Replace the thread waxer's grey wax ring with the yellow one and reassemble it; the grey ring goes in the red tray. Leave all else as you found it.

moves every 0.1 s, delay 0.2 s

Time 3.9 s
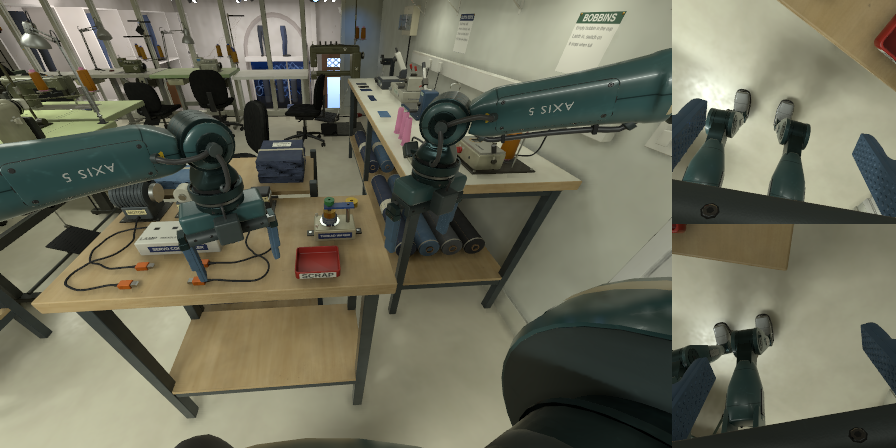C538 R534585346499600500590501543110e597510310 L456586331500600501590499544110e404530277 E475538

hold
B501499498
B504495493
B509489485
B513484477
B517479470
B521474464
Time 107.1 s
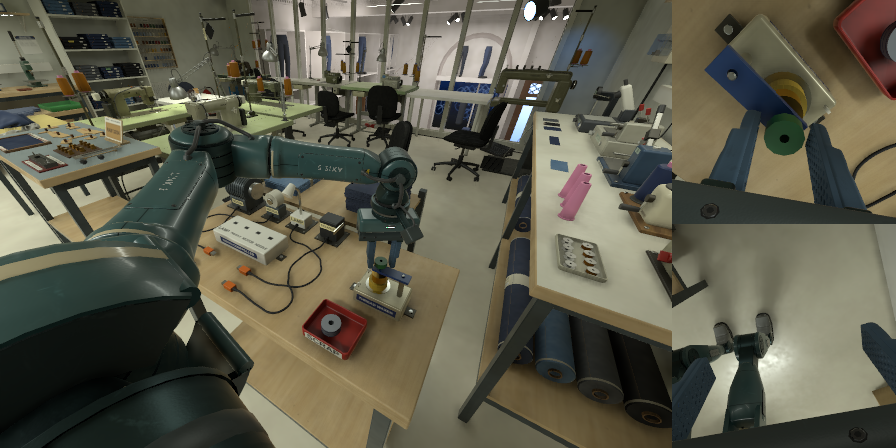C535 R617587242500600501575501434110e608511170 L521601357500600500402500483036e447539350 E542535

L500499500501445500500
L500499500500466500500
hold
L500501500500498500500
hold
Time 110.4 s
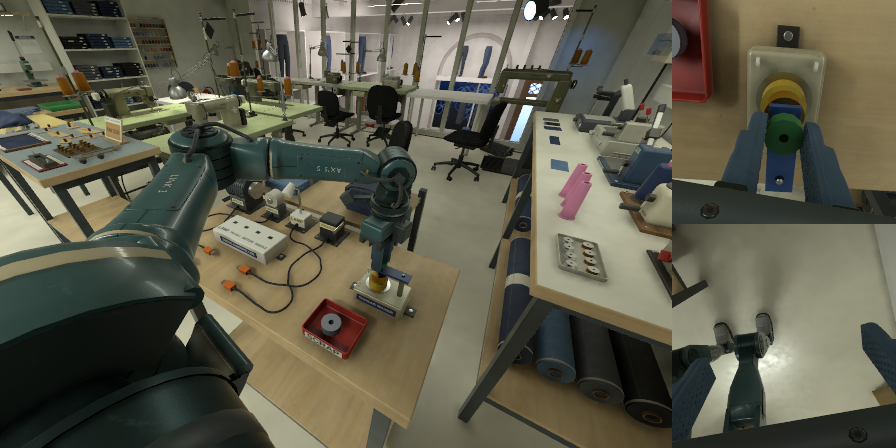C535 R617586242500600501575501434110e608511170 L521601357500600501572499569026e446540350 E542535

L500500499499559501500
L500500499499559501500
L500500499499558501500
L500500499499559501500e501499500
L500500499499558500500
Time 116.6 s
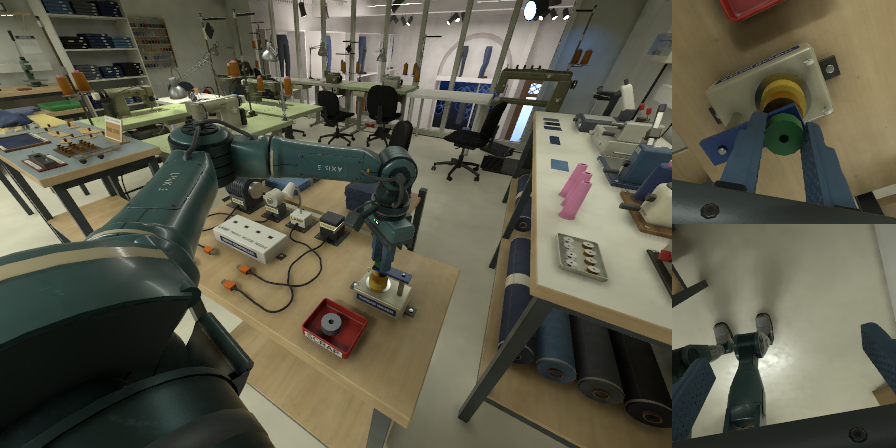C535 R617586242500600501575501434110e608511170 L521600357500600501472499596027e447539350 E542535

L501500499498558500500
L501500499498559500500
L501500499498558500500
L501500499498558500500e501499500
L500500499498558501500
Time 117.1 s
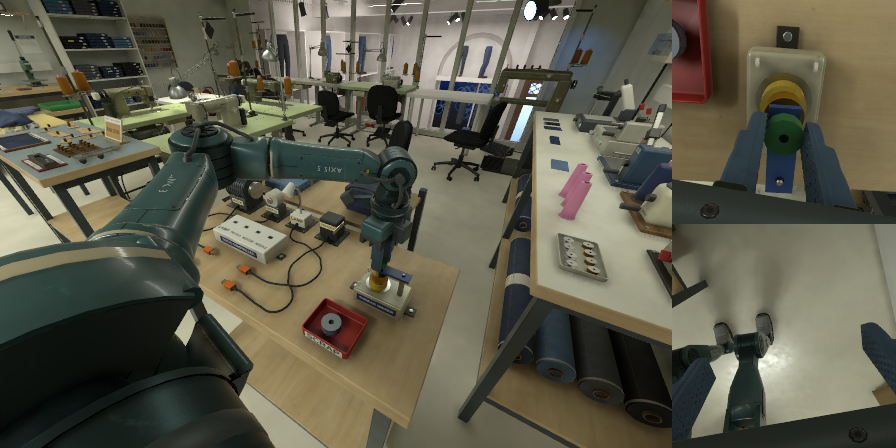C535 R617586242500600501575501434110e608511170 L521601357500600501572499569027e447540350 E542535

L500500499499559501500
L500500499499558501500
L500500499499559501500
L500500499499558501500e501498500
L500500499499554501500
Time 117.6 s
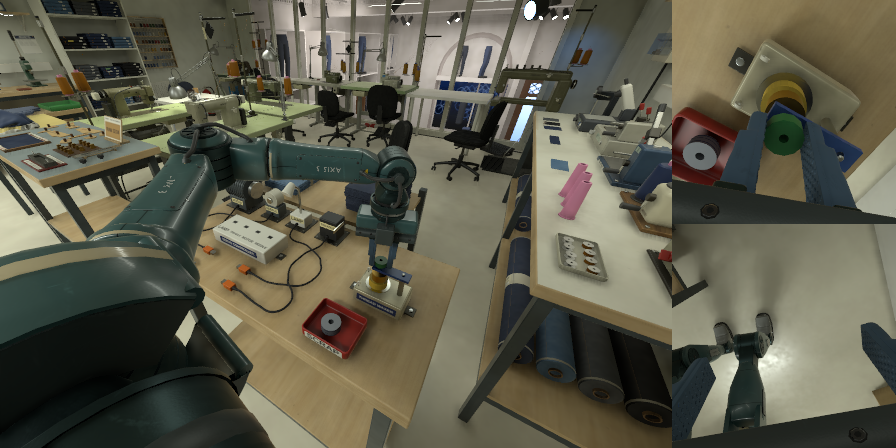C535 R617586242500600501575501434110e608511170 L521600357501600501595500468027e446541350 E542535

L500500499499534501500
L500500499499513501500
hold
hold
L500500499500500500510
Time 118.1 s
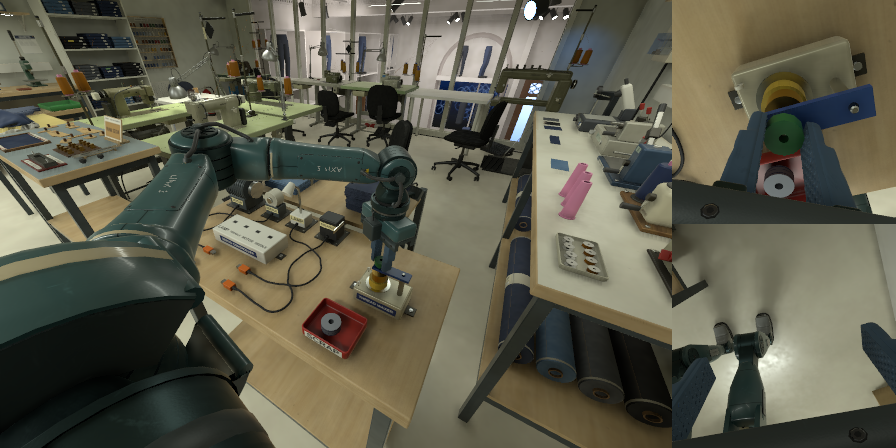C535 R617586242500600501575501434110e608511170 L521600357500600500548500412027e447540350 E542535

L500500499500500500509
hold
hold
L500500501500496500500
L500500500500476500500
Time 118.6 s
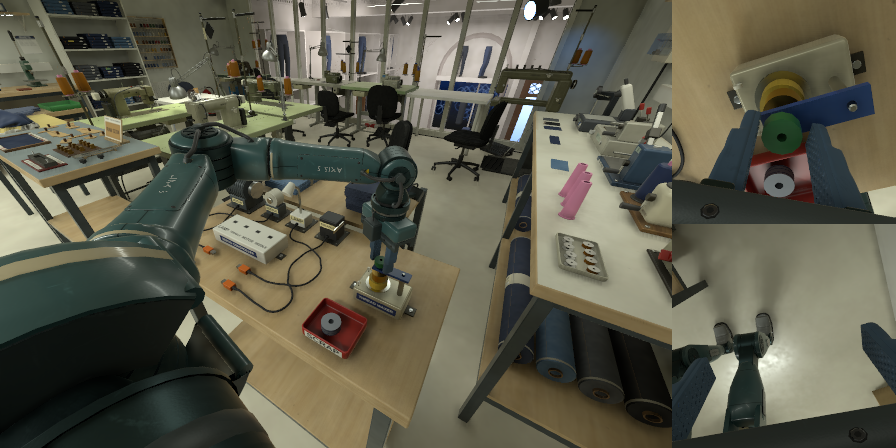C535 R617586242500600501575501434110e608511170 L521600356500600500548500412036e446540350 E542535

L500500500500454500500
L500500500500444500500
L500500500501442500500e501497500
L500500500501441501500
L500500500501442500500
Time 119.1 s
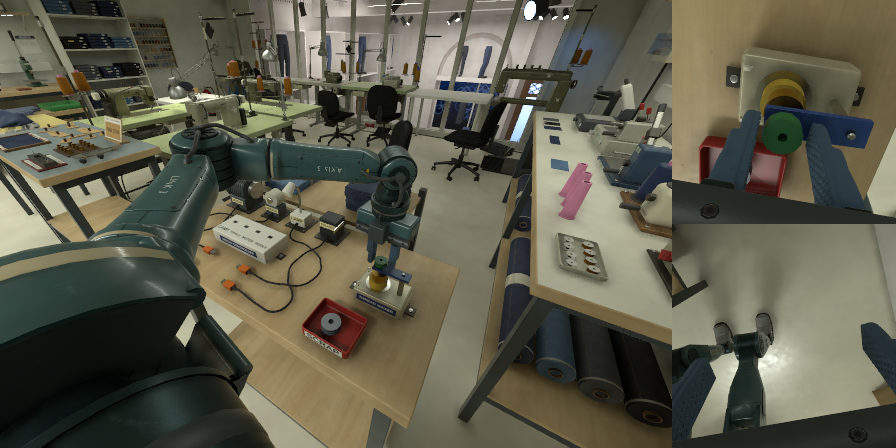C535 R617586242500600501575501434110e608511170 L521600357500600500587500451036e446541350 E542535

L500500500501442500500
L500500500501442500500e501498500
L500500500500442500500
L500500500501442500500
L500500500501442500500e501498500
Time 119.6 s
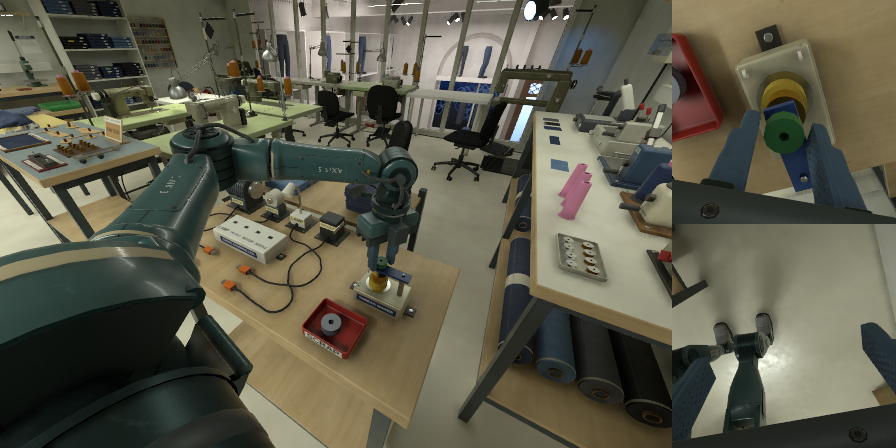C535 R617586242500600501575501434110e608511170 L521601356500600500583500556036e447540350 E542535

L500500500501441500500
L500500500501442500500
L499500500501442500500e501498500
L500500500501442500500
L500500500501442500500
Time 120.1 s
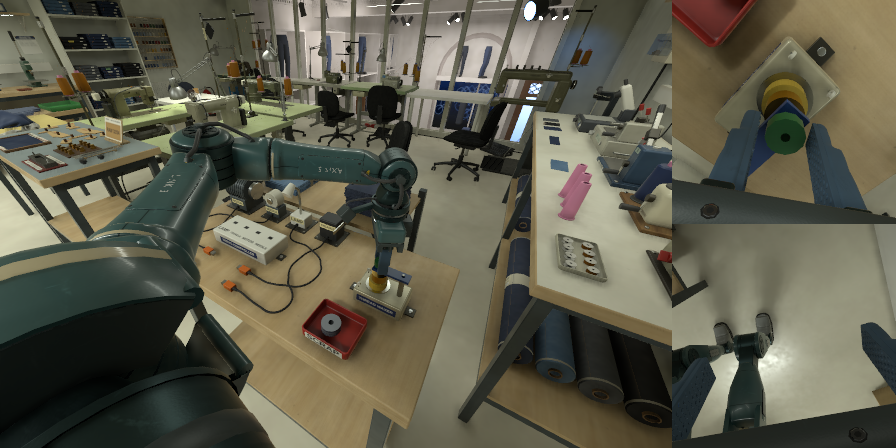C535 R617586242500600501575501434110e608511170 L521601357500600500479500598036e447540350 E542535

L500500500501442500500e501499500
L500500500501441500500
L500500500501441500500
L500500500500441500500e499496499
L500500500500442500500
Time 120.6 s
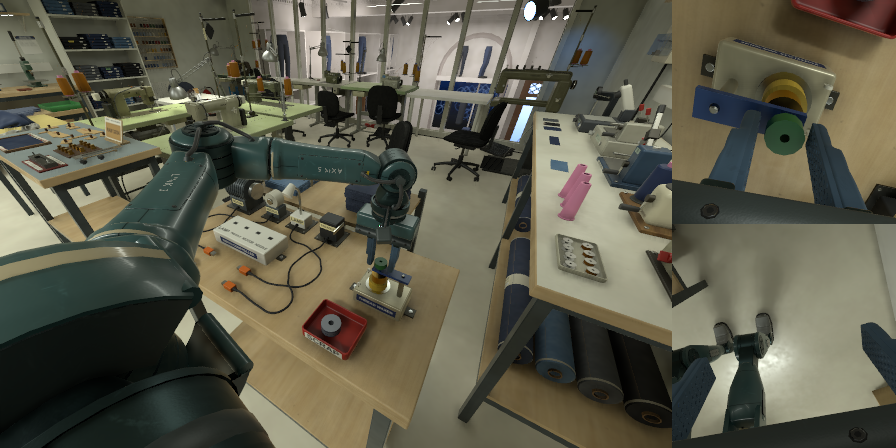C535 R617587242500600501575501434110e608511170 L521602357500600500403500526036e447540350 E542535

L500499500501442500500
L500499500501442500500
L500500500501445500500
L500500500500465500500
hold
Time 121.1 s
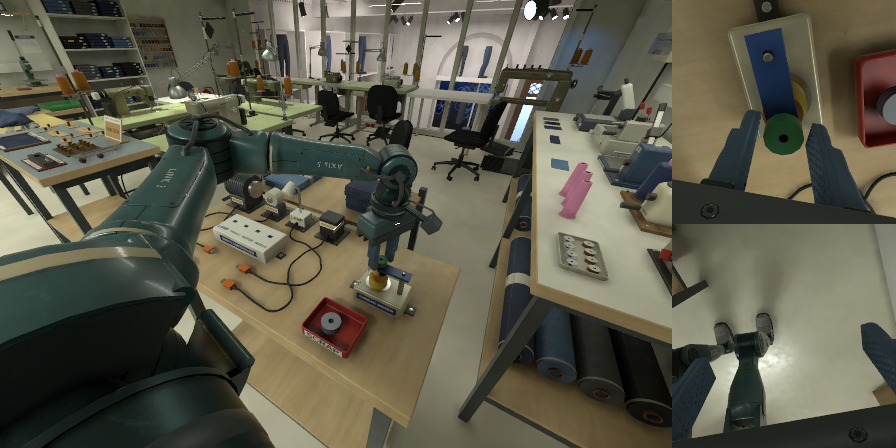C535 R617585242500600501575501434110e608511170 L521600357500600500432500427036e447537350 E542535

hold
L500501500500500500500
hold
L500500500
L500500500500500500464
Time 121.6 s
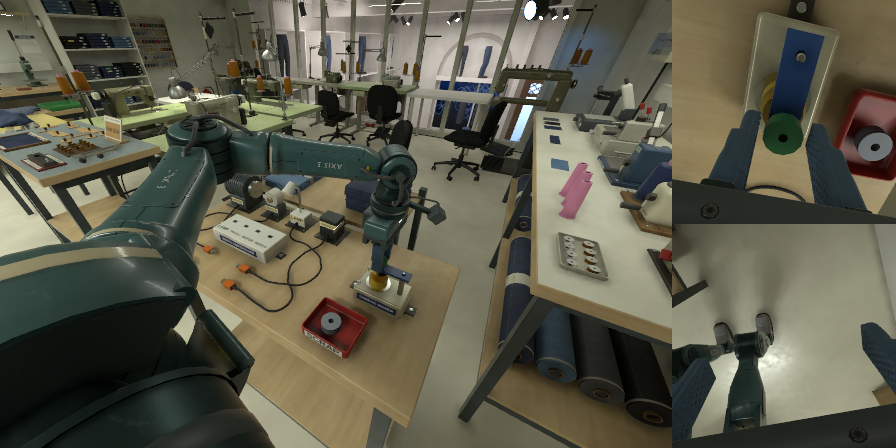C535 R617585242500600501575501434110e608511170 L521600357500600500448500415036e447537350 E542535

hold
hold
hold
L500500500500504500500
L500500500500525500500e501496500
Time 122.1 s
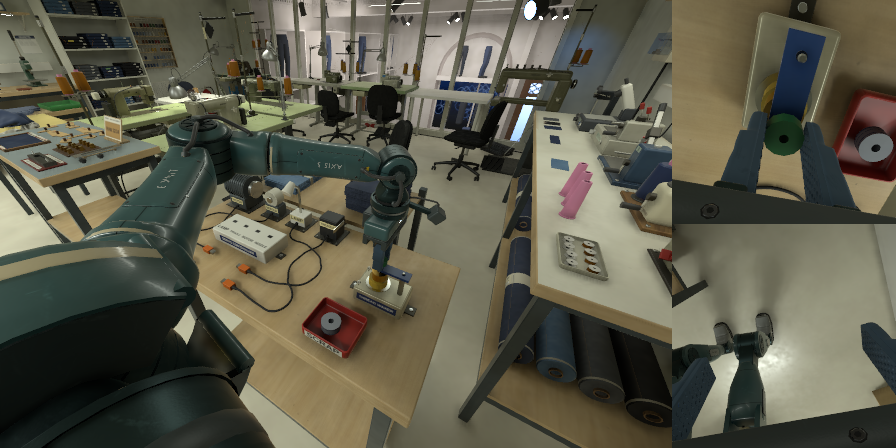C535 R617585242500600501575501434110e608511170 L521600357500600500448500414026e447537350 E542535

L500500500499546500500
L500500500499556500500
L500500500499558500500
L500500500499558501500
L500500500499558501500
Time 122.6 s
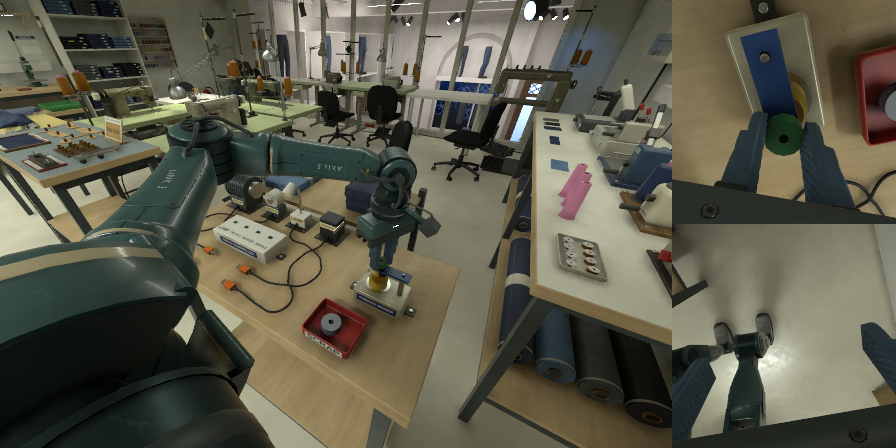C535 R617586242500600501575501434110e608511170 L521601357500600500410501456026e447538350 E542535

L500500500499559501500e500499500
L500500500499559500500
L500500500499559500500
L501500500499558500500
L501500500499558500500e501499500
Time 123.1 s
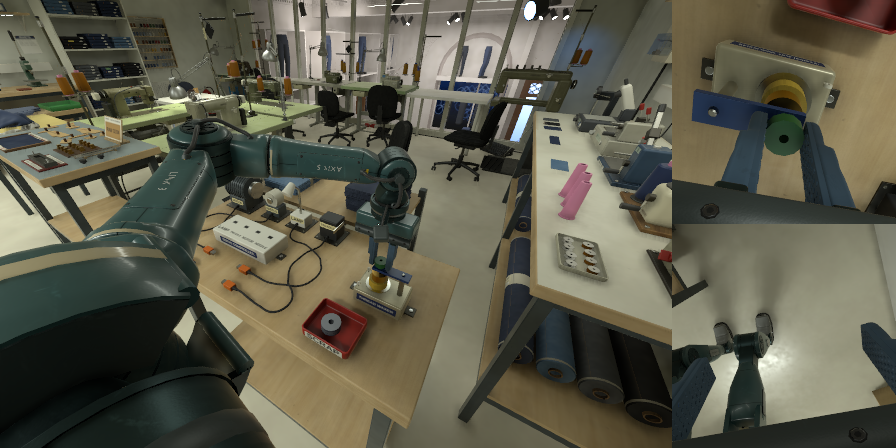C535 R617586242500600501575501434110e608511170 L521601357500600500420500560026e446539350 E542535

L501500500499558500500
L501500500499558500500
L501500499499558500500
L501500499498559500500
L501500499498558500500e500499500
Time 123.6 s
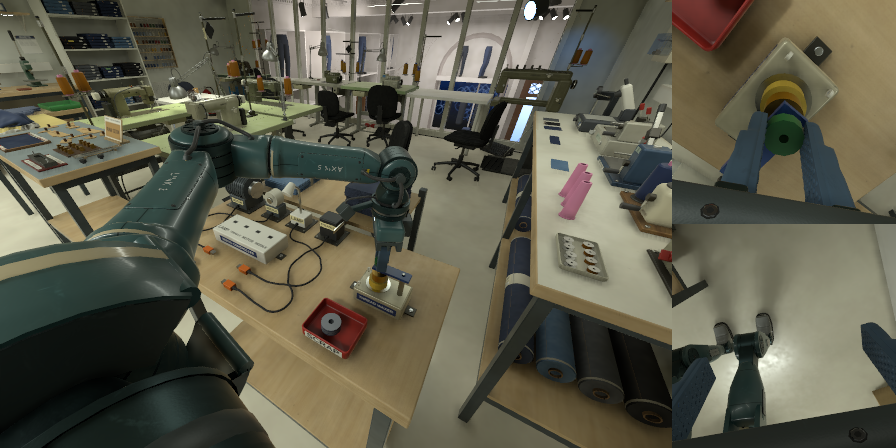C535 R617586242500600501575501434110e608511170 L521601357499600501515499599026e447539350 E542535

L501500499498559500500
L501500499498558500500
L500500499498558500500
L500500499498558500500
L500500500499559500500e501499500
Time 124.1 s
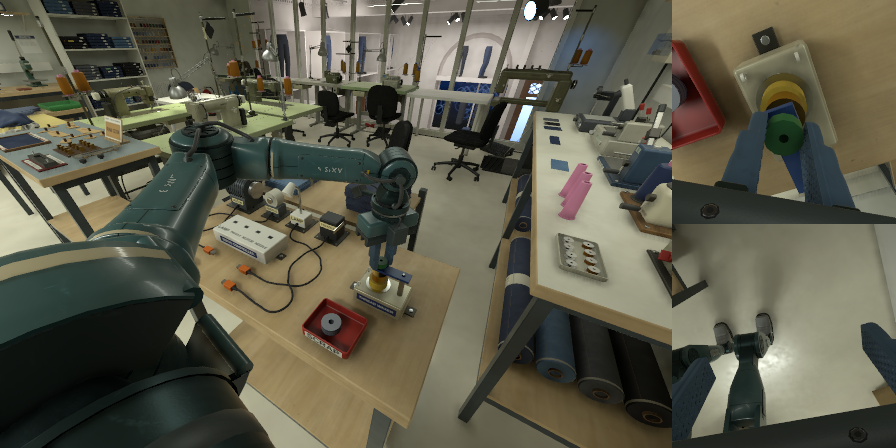C535 R617586242500600501575501434110e608511170 L521601357500600501595500532026e447540350 E542535

L500500500499560500500
L501500500499560500500
L501500500499557500500
L501500499500537500500
L500500499500515500500
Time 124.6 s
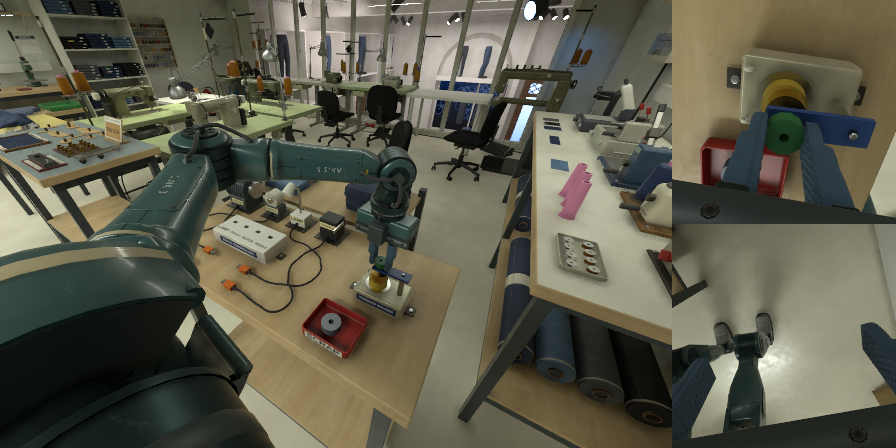C535 R617586242500600501575501434110e608511170 L521601357500600500574500433026e446541350 E542535

hold
hold
L500500499500501500510
L500500499500501500509
L500500500
